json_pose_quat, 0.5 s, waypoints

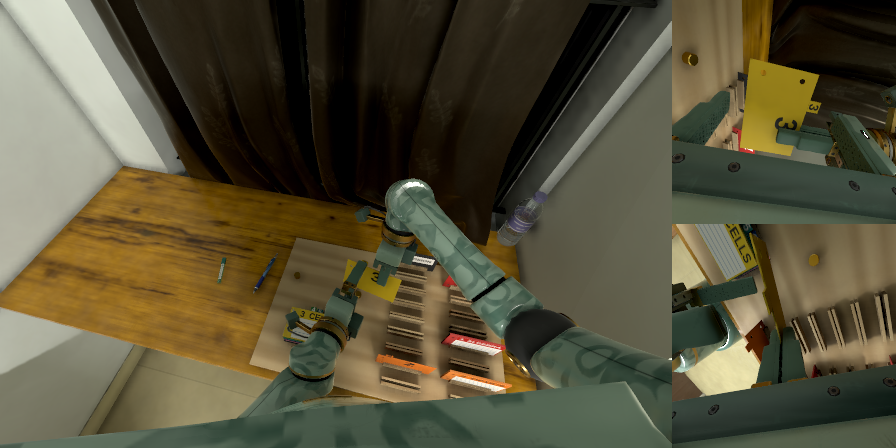R 388 -136 932, -27 16 -95, 83 -47 -31, 1. L 376 -74 931, 82 -48 -31, 27 -15 95, 110. Base. Camera 96 -6 1540, 60 -5 -80, -9 -100 0
{"right": {"position": [0.388, -0.136, 0.932], "rotation": [0.136, -0.853, -0.497, 0.077], "gripper": 0.001}, "left": {"position": [0.376, -0.074, 0.931], "rotation": [0.510, 0.701, 0.403, 0.293], "gripper": 0.110}, "base": [0.000, 0.000, 0.000]}

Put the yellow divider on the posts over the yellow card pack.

{"right": {"position": [0.388, -0.137, 0.932], "gripper": 0.000}, "left": {"position": [0.401, -0.088, 0.922]}}
